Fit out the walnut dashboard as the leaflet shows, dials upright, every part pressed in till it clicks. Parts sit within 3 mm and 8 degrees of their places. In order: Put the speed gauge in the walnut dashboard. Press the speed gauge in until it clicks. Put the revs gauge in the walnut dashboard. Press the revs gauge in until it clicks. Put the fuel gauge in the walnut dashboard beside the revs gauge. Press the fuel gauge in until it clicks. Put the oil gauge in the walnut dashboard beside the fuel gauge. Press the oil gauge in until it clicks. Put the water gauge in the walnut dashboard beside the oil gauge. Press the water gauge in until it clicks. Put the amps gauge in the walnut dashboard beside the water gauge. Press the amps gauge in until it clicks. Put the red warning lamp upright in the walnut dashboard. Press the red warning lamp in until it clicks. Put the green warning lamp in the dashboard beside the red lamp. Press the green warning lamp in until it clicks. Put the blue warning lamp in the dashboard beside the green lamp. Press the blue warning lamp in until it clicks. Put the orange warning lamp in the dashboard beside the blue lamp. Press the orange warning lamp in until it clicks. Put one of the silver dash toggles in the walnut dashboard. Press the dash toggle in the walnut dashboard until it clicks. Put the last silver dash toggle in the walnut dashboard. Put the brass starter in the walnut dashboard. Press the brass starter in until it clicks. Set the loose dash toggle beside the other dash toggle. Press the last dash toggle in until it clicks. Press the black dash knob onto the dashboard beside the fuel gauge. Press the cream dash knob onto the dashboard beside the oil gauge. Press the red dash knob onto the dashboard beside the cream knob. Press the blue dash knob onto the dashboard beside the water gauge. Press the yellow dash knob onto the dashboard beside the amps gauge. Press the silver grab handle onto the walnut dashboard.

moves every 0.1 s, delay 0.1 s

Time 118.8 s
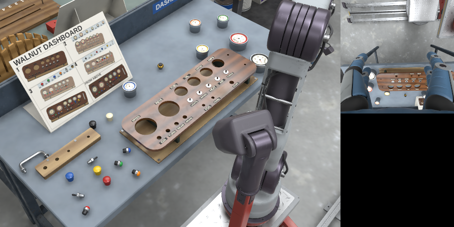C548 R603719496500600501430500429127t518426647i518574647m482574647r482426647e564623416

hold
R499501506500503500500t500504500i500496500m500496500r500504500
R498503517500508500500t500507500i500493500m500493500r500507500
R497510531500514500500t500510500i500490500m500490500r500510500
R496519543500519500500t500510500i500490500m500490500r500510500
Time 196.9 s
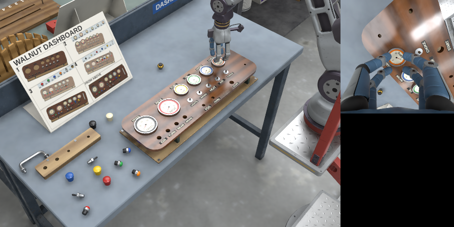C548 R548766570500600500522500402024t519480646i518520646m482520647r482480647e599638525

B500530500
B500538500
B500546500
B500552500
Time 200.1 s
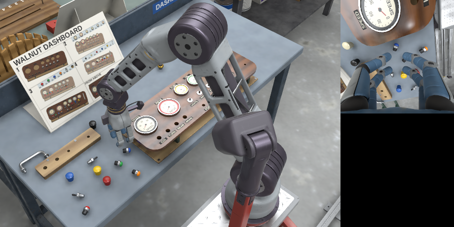C548 R454767459498600504554504416024t519480646i518520646m482520647r482480647e512636427

R477511450501481502500
R477512450501481502500
R476514450500480502500
R477514450500480502500
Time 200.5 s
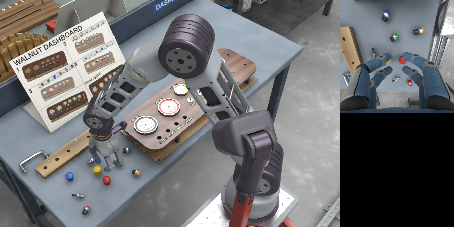C548 R443772437495600505576507436024t519480646i518520646m482520647r482480647e505638418

R478515453500482501500
R480515458500484502500
R486515470500488501500
R492511482500492501500
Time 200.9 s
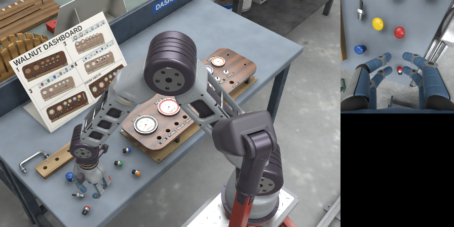C548 R434779418492600504590509458024t519480646i518520646m482520647r482480647e497643410

R495507492
R498503496
hold
hold
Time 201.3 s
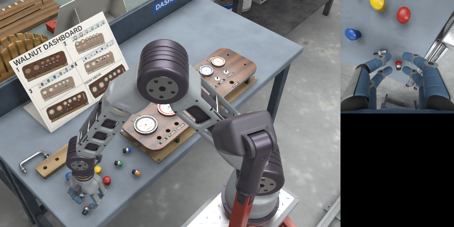C548 R432782414491600504592510462024t519480646i518520646m482520647r482480647e495644409

hold
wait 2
R500507500
R500515499500501500500
R500516499
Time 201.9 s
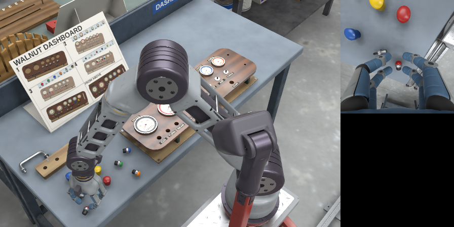C548 R432784414491600504592510462024t519480646i518520646m482520647r482480647e493646409

R500513500
R500509500
R500505500
hold
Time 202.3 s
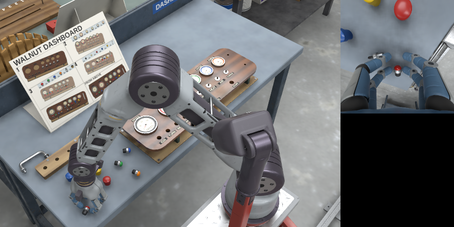C548 R432789414491600504592510461024t519480646i518520646m482520647r482480647e490648409

hold
hold
Rt500502500i500498500m500487499r500513499
hold
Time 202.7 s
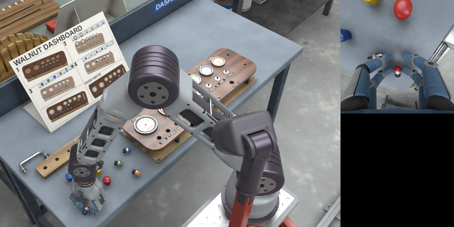C548 R432789414491600504592510461023t519481646i518519646m482518647r482482647e490648409

Rm500487498r500513498
Rm500485496r500515496
Rm500484495r500516495
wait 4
R505493506502500495500
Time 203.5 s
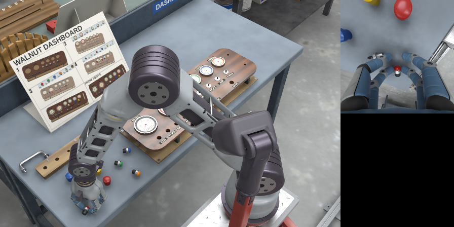C548 R432789414491600504592510461020t519482646i518518646m482516649r482484649e490648409

R512484514505501488500
R520477524511502479500
R527474533516502472500
R532474538522502470500
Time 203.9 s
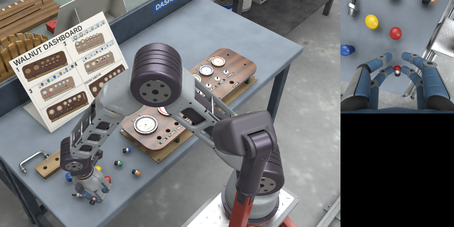C548 R442780424519597517591489459020t519482646i518518646m482516649r482484649e491648410

R534475539527500472500
R535477538531498475500
R536479538534495478500
R537482537536491483500
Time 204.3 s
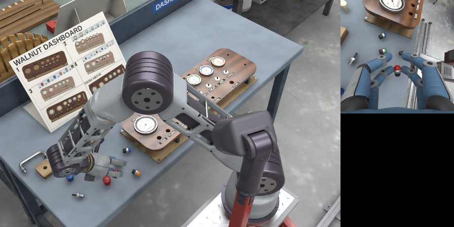C548 R458769442550568554585476453020t519482646i518518646m482516649r482484649e485653407

R538484536536487488500
R540487536535483493500
R541490537534479497500
R542495536530475501500
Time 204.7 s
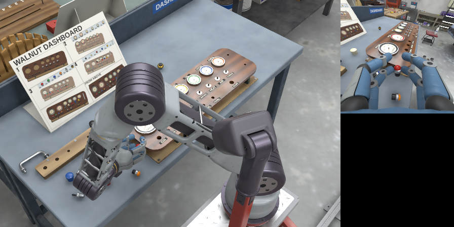C548 R475762459538525589592488463020t519482646i518518646m482516649r482484649e481657404

R539501533524474504500
R529508523515480505500
R517512513508487503500
R508509506504494502500
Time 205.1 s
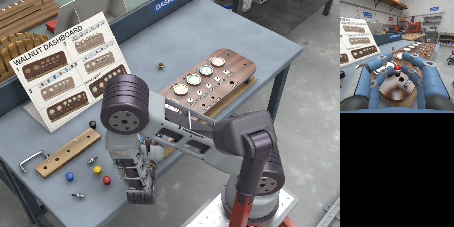C548 R487764469509502600600500491020t519482646i518518646m482516649r482484649e471669407

R504504503
R502501501
R501500500500500499500
R500500500
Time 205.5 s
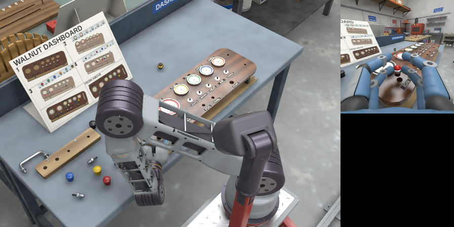C548 R488765470508500600600500492020t519482646i518518646m482516649r482484649e470671407

hold
hold
hold
R502504497501500501500
R505507495502500501500
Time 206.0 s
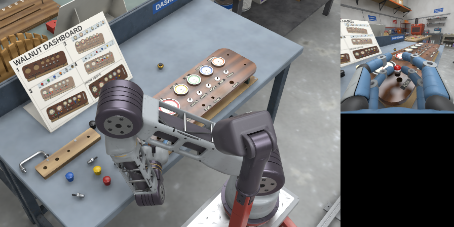C548 R488766470508500600600501492020t519482646i518518646m482516649r482484649e469673407

R503506496
R501504499
R500504500
R500505500
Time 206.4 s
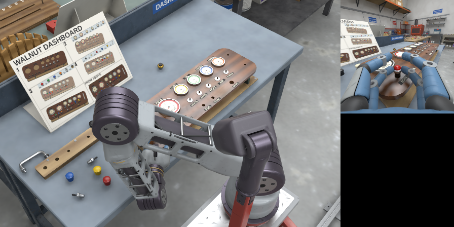C548 R489768469508499600600501492020t519482646i518518646m482516649r482484649e467676406

R500506500
R500506500
R500504500
hold
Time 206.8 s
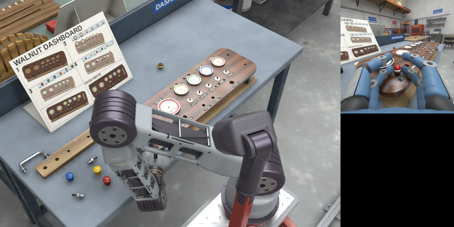C548 R489770469508499600600501492020t519482646i518518646m482516649r482484649e466679406

hold
hold
R500499500m500492498r500508498
Rm500499500r500501500
R500498500t500499500i500501500m500501500r500499500
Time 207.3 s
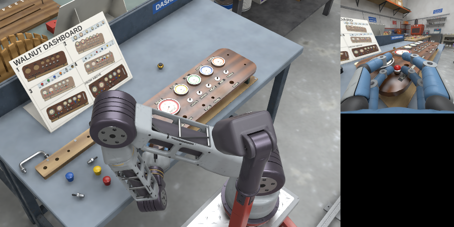C548 R489770469508499600600501492020t519482646i518518646m482517649r482483649e466678406

hold
R500499500t500498500i500502500m500501499r500499499
Rt500498500i500502500
Rt500497500i500504500m500503499r500497499
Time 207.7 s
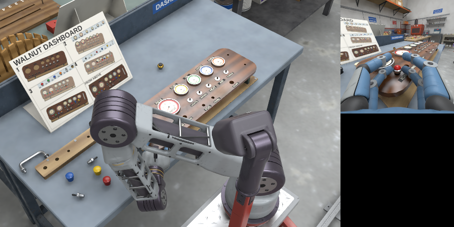C548 R489770469508499600600501492023t519480647i518519646m482518649r482481649e466678406

Rt500498500i500502500m500503500
Rt500499500
R500496500t500504500i500496500m500491498r500510498
R499490501t500505500r500509498
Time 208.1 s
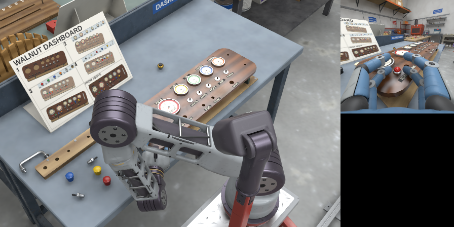C548 R489769469508499600600501492026t519479647i518521646m482519648r482480648e466677406

R499489502t500505500i500495500r500509498
R500493501t500505500i500495500m500494499r500506499
Rt500505500i500495500m500495500r500505500
R500500500t500505500i500495500m500496500r500504500
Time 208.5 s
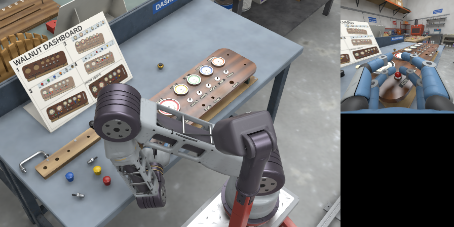C548 R489766469508499600600501492013t519486647i518515646m482509646r482490646e469673406

R500502500t500505500i500495500m500496500r500504500
R500502500t500505500i500495500m500496500r500504500
R500503500t500505500i500495500r500504500
R500504500t500505500i500495500
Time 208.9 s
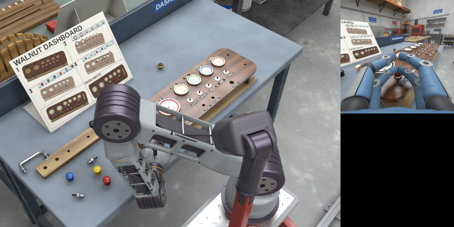C548 R489767469508499600600501492001t519492647i518509647m482507647r482493647e468674406

R500505500i500495500
R500506500t500504498i500493497m500491496r500509496
R500507500t500516491i500477487m500475486r500525486
R500507501t500511494i500484492m500482491r500518491
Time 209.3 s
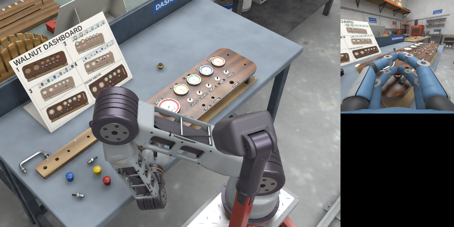C548 R489768469508498600600501492000t519495646i518506646m482506647r482494647e467676406

R500507501t500503499i500495498m500492497r500508497
Rt500502499i500497498m500493497r500507497
Rt500502499m500493497
Ri500496498m500493497
hold
R497501500498503501500t500500499i500498499m500495497r500506497
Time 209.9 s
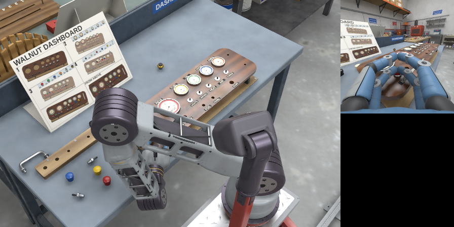C548 R489768469508498600600501492000t519494646i518507646m482506647r482493647e466677406

R493490499496509502500t500493500i500505500m500503499r500497499
R488484496493517504500t500486500i500513500m500512499r500488499
R483486494489527508500t500485501i500515501m500515500r500485500
R479493494486532511500t500490500
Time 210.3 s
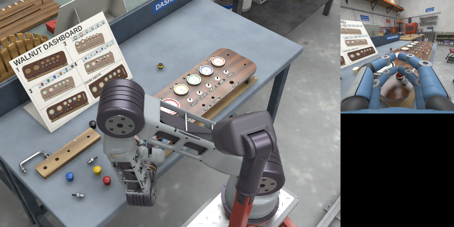C548 R486764468526506596596504473014t519485646i518514646m482512646r482488646e475664408

R478498494484533514500
R479501494483533516500i500502500
R481503495483531519500t500501500i500500499
R483505494484529522500t500501500i500499500
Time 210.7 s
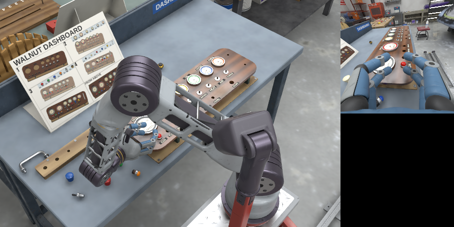C548 R477764464563537568570511429029t519478646i518522647m482522647r482479647e482656417

R484507493484528524500
R485509493485527527500
R486510492487526529500
R486513490489524530500
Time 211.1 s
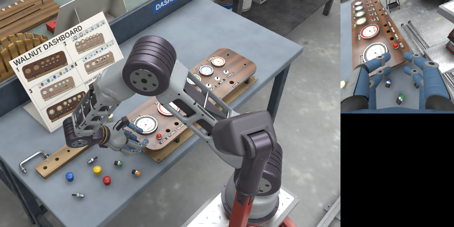C548 R470768460562573528530511405027t519479646i518521647m482522647r482479647e492649426

R487515489491523532500
R488517489493522533500
R488519488496522532500
R490519489498518527500
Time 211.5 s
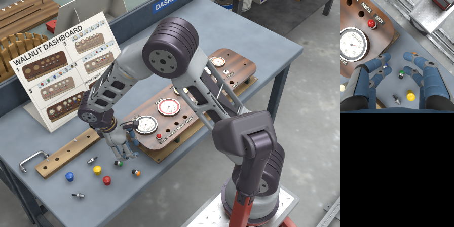C548 R463776455525597503493505400027t519479646i518521647m482522647r482479647e503642430

R494516491499513520500
R497512494500508513500
R500507497
R501503499
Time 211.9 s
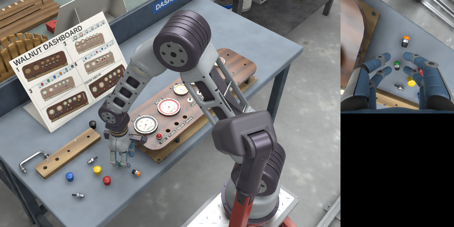C548 R459782452500600500475500403027t519479646i518521647m482522647r482479647e506640430

hold
hold
hold
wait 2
R498508501499501500500
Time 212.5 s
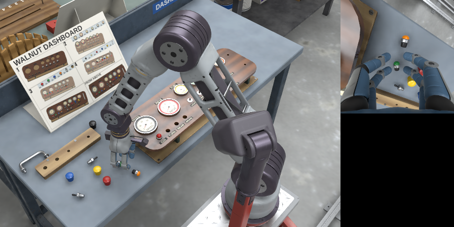C548 R459782452500600500475500403027t519479646i518521647m482522647r482479647e506640430

R497515502
R498517501
R499513500
R500509500
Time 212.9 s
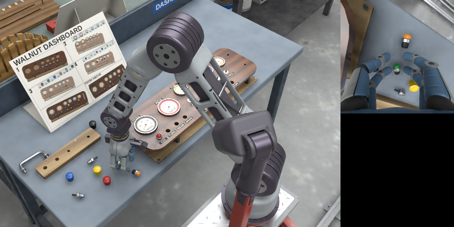C548 R458788452500600499474499403027t519479646i518521647m482522647r482479647e501644433

R500505500
hold
hold
hold
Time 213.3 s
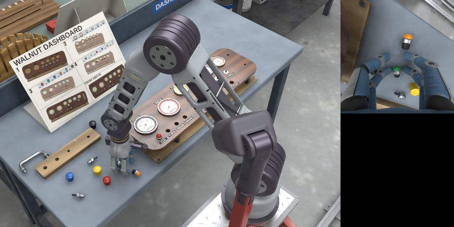C548 R458790452500600500474499403027t519479646i518521647m482522647r482479647e500645433

Rt500503501i500497500m500488500r500512500
hold
Rt500503500m500487499r500513499
Rm500485497r500515497
Rm500484495r500516495
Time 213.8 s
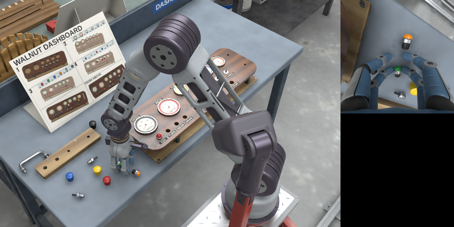C548 R458789452499600500474499403021t519482647i518518647m482516649r482484649e500645433

hold
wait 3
R501489500499502498500
R502476502497505497500
R506464505493514493500
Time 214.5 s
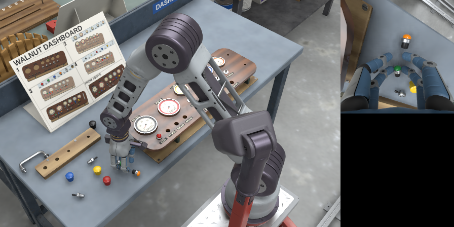C548 R459784452502600498471498404020t519482647i518518647m482516649r482484649e503642432

R510460508488523488500
R513465511483528486500
R515474513480530486500
R515481513479531487500
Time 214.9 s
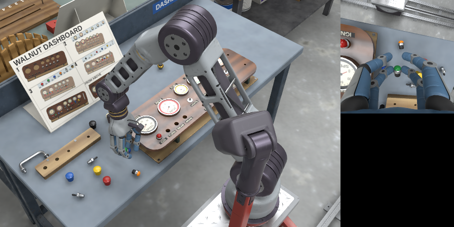C548 R464769456514595472436487425020t519482647i518518647m482516649r482484649e509641439

R515485513478532488500
R516489514477532490500
R517491515477531493500
R518493515477531495500
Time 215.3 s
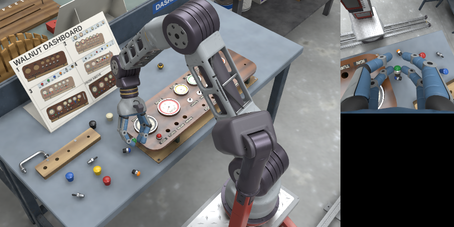C548 R471763461504578437407479468020t519482647i518518647m482516649r482484649e513646454

R518495515477532497500
R519497515477532499500
R520498514478532500500
R520500514479533502500
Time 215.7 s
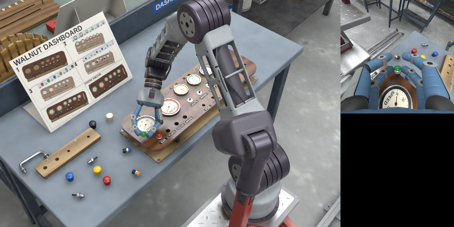C548 R478761467470553421405480522020t519482647i518518647m482516649r482484649e523651469

R521501513480533504500
R521502512481534506500
R521503511482534507500
R522504511483534508500
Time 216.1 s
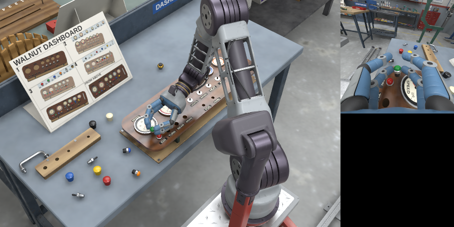C548 R486761473429527435431486571020t519482647i518518647m482516649r482484649e539656481

R522506511485534509500
R521507509487534509500
R519509508489532508500
R514509505493525506500
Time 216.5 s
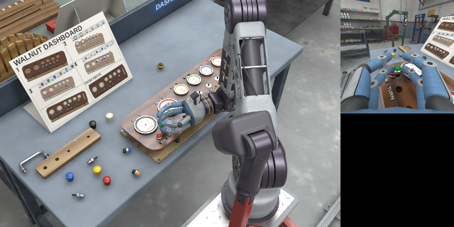C548 R495763479403505475475497597020t519482647i518518647m482516649r482484649e555666492

R508509503496516504500
R504505501498508503500
R502502501
hold
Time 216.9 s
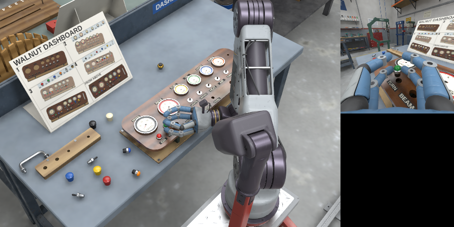C548 R497766480400500491491500600020t519482647i518518647m482516649r482484649e560672496

R500501500
hold
hold
hold
R502503501501500500500
